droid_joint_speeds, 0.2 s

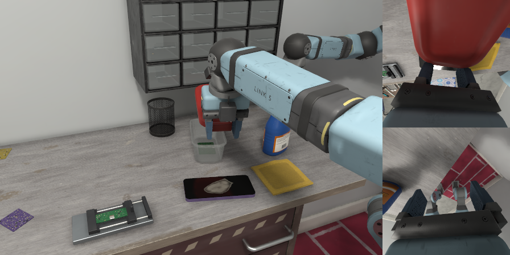R joints 55 23 -67 93 -122 98 -119, 582 -93 883, 0 0 -100, 0 -100 0, 94. L joints 60 38 -62 84 70 -86 -24, 686 266 931, 8 -16 -98, -89 -46 1, 49. Torso joints 316. Camera 510 838 1243, 36 -81 -46, -91 -40 0

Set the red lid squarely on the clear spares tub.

[0.00, 0.00, 0.00, 0.00, 0.00, 0.00, 0.00, 0.00, -0.11, -0.13, -0.05, -0.29, -0.11, 0.20, -0.15, 0.53, 0.001]
